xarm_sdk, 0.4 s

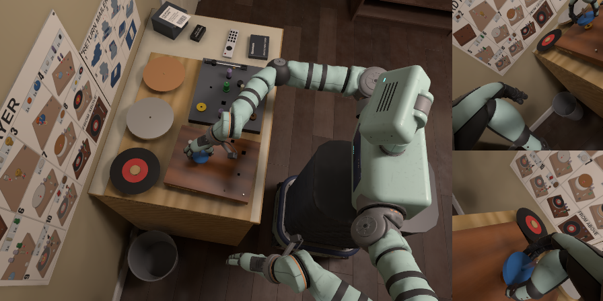R 629 37 107, 0 0 -100, 96 26 0, 51, tips 13 6 105, 20 70 106, 5 70 105. L 430 359 192, 0 0 -100, -100 0 0, 81, tips 13 10 103, 18 -89 104, 3 -90 105. Base. Camera 521 422 1095, 2 -39 -92, -99 -16 4
right.set_servo_cartesian([628.5, 36.8, 107.4, -179.7, -0.1, 105.3])
right.set_gripper_position(540)
right.move_thumb(13.2, 6.1, 104.7)
right.move_index(19.9, 70.0, 105.6)
right.move_middle(5.4, 69.8, 105.2)
left.set_servo_cartesian([430.2, 359.0, 191.7, 179.9, 0.2, -90.0])
left.set_gripper_position(850)
left.move_thumb(12.7, 10.3, 103.3)
left.move_index(17.8, -89.0, 104.3)
left.move_middle(3.4, -89.5, 105.2)
base.move(0.0, 0.0, 0.0)

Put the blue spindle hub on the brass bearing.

right.set_servo_cartesian([629.6, 37.4, 103.6, -179.7, -0.1, 105.3])
right.set_gripper_position(386)
right.move_thumb(12.7, 13.1, 104.6)
right.move_index(19.8, 67.9, 105.6)
right.move_middle(5.4, 66.4, 104.8)
left.set_servo_cartesian([430.2, 358.9, 191.9, 179.9, 0.3, -90.0])
base.move(0.1, 0.1, 0.0)
